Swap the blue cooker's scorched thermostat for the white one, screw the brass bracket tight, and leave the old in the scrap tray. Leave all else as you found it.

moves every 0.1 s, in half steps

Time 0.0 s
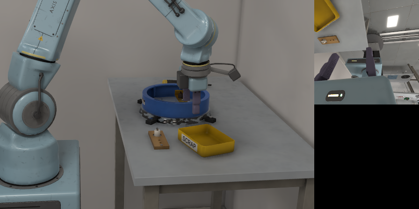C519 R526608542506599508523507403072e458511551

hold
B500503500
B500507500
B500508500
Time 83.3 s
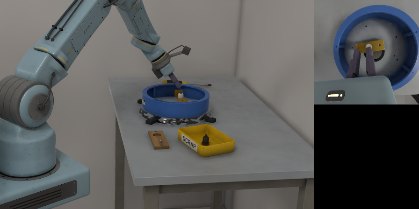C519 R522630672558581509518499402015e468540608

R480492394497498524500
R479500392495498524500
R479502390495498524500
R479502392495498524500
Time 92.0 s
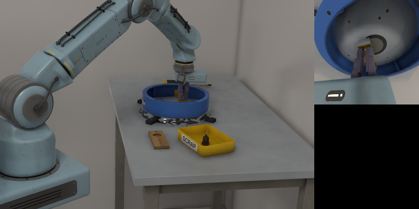C519 R525639665500600501400500501007e483552606

R501502504498612500500
R501502504498614502500
R501502504498614502500
R503502505498614500500
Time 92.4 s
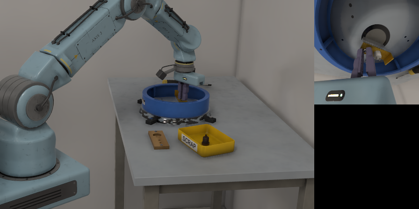C519 R525639666500600501427499569007e478552611

R504502503498616500500
R504502503498618500500
R504500501498618500500
R504500501498616500500
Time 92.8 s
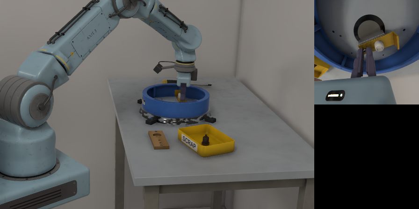C519 R525639666500600501517500599007e472553616

R504500501498618500500
R504500499498616500500
R504500499500616500500
R502500498500616500500
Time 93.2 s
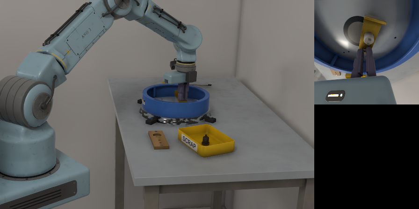C519 R526639666499600500587500549007e467556622

R502500498498618500500
R501500496498618498500
R501500496498618498500e475514522
R500500498500616500500
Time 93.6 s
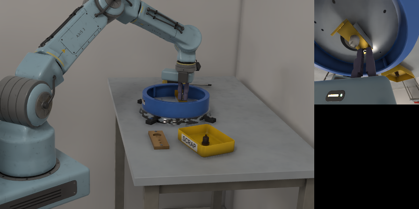C519 R526639665499600500593501464007e462559627

R500500498500610500500
R500498498498592498500
R500498500498554498500
R500498500500518498500
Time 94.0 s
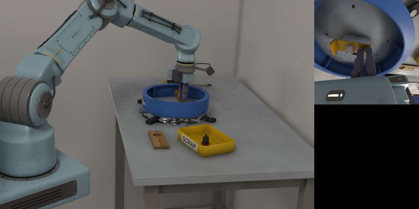C519 R526640665499600500552500415007e457563631

hold
R502498500500500500500
hold
hold
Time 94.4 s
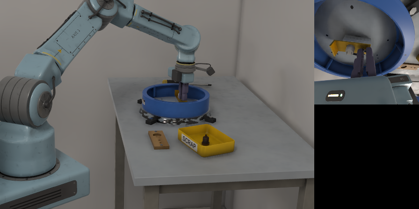C519 R526640665500600500551501414007e457563631

R504498499500480500510
R505498497500454500506
R506500499502422500500
R504502503502396500500
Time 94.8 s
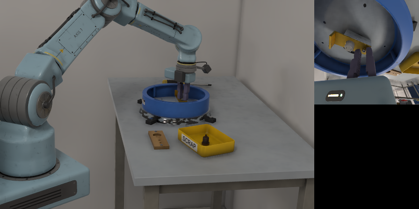C519 R527639664500600501576501435013e460560628

R503500507500386500500
R501500506500384500500
R500500508502382502500
R501500506502382502500
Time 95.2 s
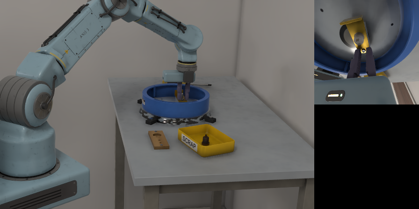C519 R527639666500600501596500528013e466557623

R497500505500382500500
R495500505500384500500
R495500505502382500500
R495502503502382500500
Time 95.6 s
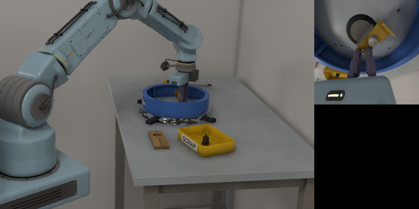C519 R526640667500600501540499592013e471555618

R494500501500384500500
R492498500500382500500
R494500499502384500500
R493500496502382502500
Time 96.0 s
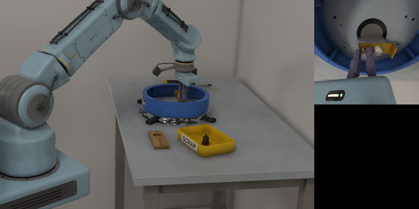C519 R525639667500600501454499589013e476553613

R495500495500384502500
R495500495502382500500
R497500495502384500500
R497500493502388500500
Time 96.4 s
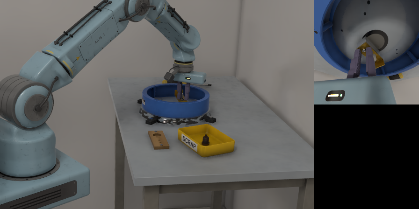C519 R524639666499600500402499521013e482552607

R499500494502388500500
R501500494502390500500
R501500494502390500500
R503500495502392500500
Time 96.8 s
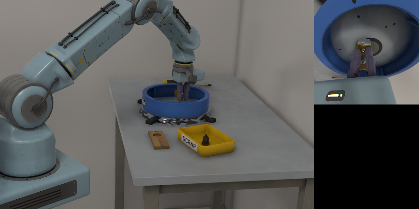C519 R524639665499600500418500442013e487552602

R505500495502394500500
R505502497502394500500
R505500497502394500500
R506498499502398500500
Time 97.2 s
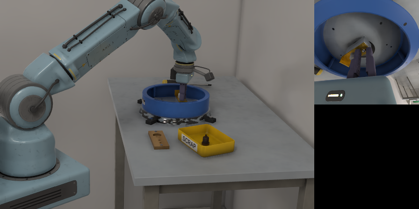C519 R525639664499600500475500403013e491554598

R506500501502398500500
R505502503502400500500
R504500503502414500500
R502500502500450500500
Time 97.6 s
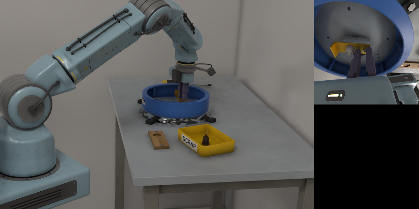C519 R526639664500600501549501413013e495557596

R500500500500484500500
hold
hold
R500500500500500500487
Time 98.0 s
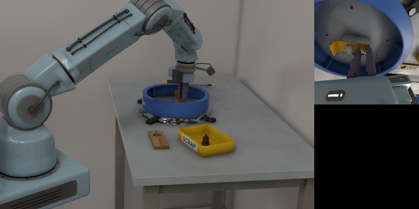C519 R526639664500600501551501414013e495557596

hold
hold
hold
hold
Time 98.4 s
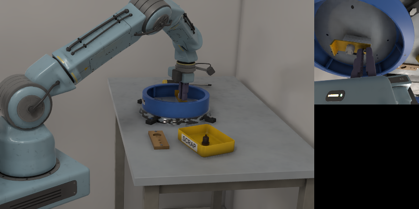C519 R526639665500600501552501414007e495557596

hold
R500500498500506500500
R500500500498522500500
R498500500498544500500
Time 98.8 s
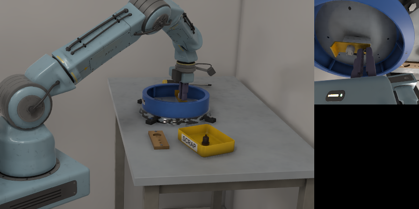C519 R526639664500600500541501409007e495557596

R498502502498572500500
R496502501498592500500
R496502501498600500500
R496502501498604500500
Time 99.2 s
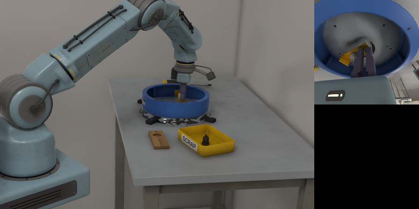C519 R525639664499600501474500403007e492555599

R495502503498608500500
R497502504498608500500e481492515
R497502504498608500500
R497502504498608500500
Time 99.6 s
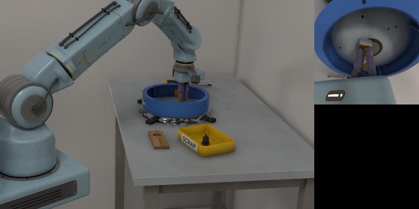C519 R525639665499600501412500453007e487553602

R499502506498610500500
R499502506498612500500
R499502506498612500500
R501502506498612500500
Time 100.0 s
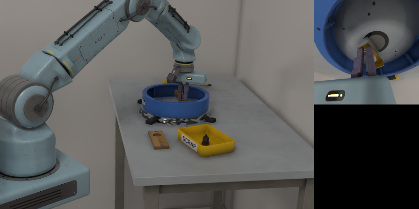C519 R525639666500600501406499534007e482552607

R501502504498612500500
R503502505498614500500
R503502505498616500500
R504502503498618500500
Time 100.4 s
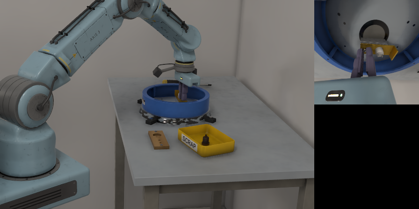C519 R525639666500600501465499594007e477552612

R504502503498618500500
R504502501498618500500
R504502501498618500500
R504502499500618500500
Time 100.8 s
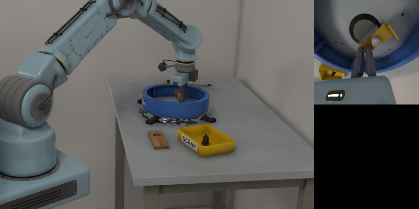C519 R526639666500600500541500591007e471554618

R504502499500616500500
R504502499498618500500
R503502496498618500500
R503502496500616500500
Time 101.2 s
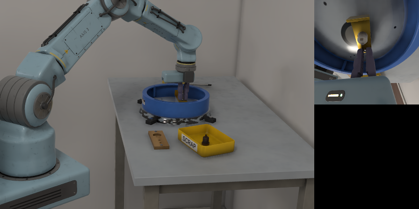C519 R526639666500600500596500527007e466557623

R501502496500618500500e478512520
R501500496498618498500
R500500498498616498500
R498500498498606500500
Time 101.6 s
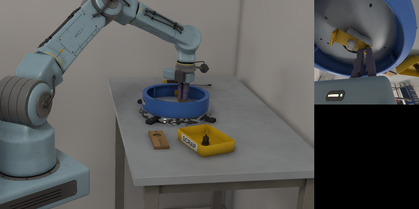C519 R526640665499600500575501434007e460560628

R498500498500590500500
R500500500500550498500
hold
R500500500500502500500
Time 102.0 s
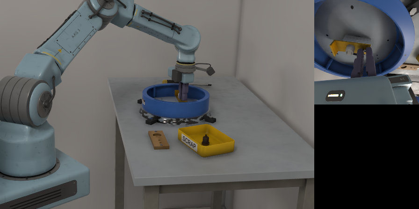C519 R526640665499600501551501414007e457562631

hold
hold
R502500498500480500510
R505500497500454500506
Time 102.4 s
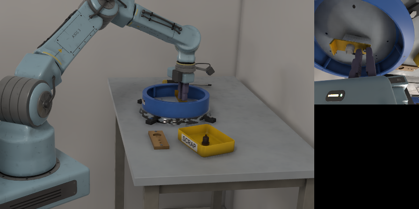C519 R526639664500600501560501420016e458562630

R506500499500422500500
R505502503500398500500
R503500507502384500500
R501500506502382500500
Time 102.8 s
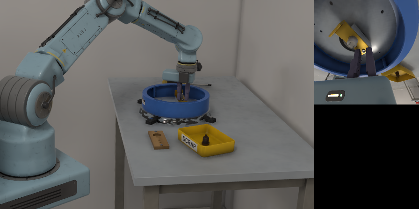C519 R527640665500600501599500484013e463558626

R500500508502384500500
R498500508500382502500
R497500505500382502500
R497500505502382500500
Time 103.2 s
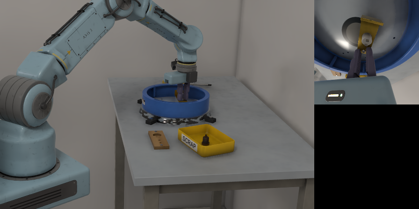C519 R527640667500600500575500566013e469556621

R495500503502382500500
R493500503500384500500
R493500503500382500500
R494500501502382500500
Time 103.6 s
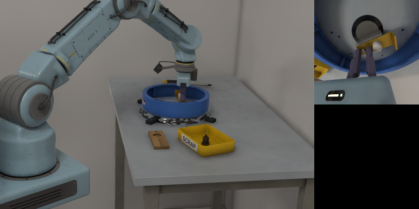C519 R526640667500600500508500600013e474554616

R494500499502382500500
R493500496500384500500
R493500496500384500500
R495500495502384500500
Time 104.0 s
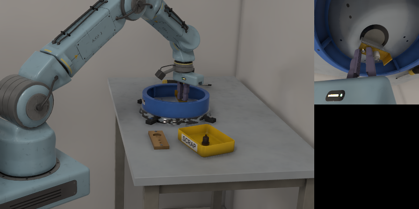C519 R524640667500600500420500561013e479552610

R497500493502386500500
R499500494502388500500
R499500494502388500500
R501500494500388500500
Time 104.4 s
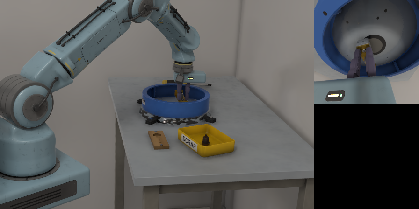C519 R524640665500600501402500481013e484552605

R501500494500388500500
R503500495502392500500
R505500495502394500500
R505500497502394500500
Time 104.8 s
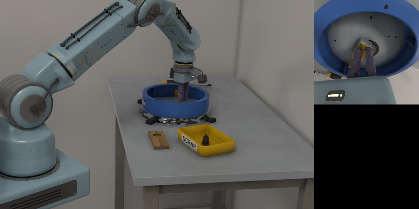C519 R525640664500600500447500415013e489553600

R505500497502394500500
R507500497502396500500
R506500501500398500500
R505502503500402500500
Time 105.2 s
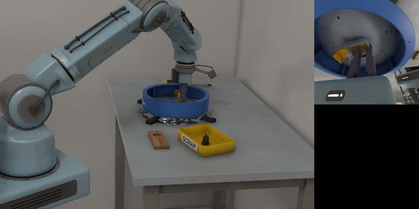C519 R526640664500600500522500402013e493556597

R503500505502414500500
R502500502502448500500
R500500500
hold
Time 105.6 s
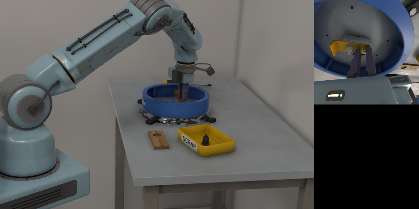C519 R526640664500600501551501414013e495557596

hold
R500500500500500500487
hold
hold
hold
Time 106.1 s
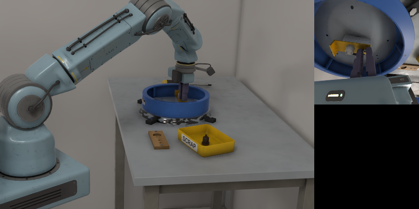C519 R526640664500600501551501414008e495557596

hold
hold
R500500498498504500500
R500500500498522500500
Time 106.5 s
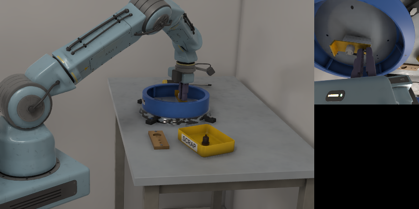C519 R526640665500600501550501414007e495557596

R498500500498544502500
R496500501500572500500
R496500501498592500500
R496500501498600500500e486492511
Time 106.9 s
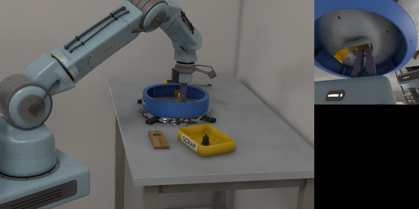C519 R526640664500600501512501401007e493556598

R496500501498604500500
R495500503498608500500
R495500503498606500500
R497500504498608500500
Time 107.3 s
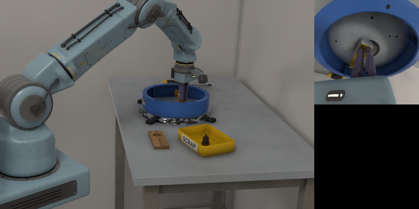C519 R525640665499600501430500428007e489554601

R497500505498608500500
R499500506498610500500
R499500506498612500500
R499500506498612500500
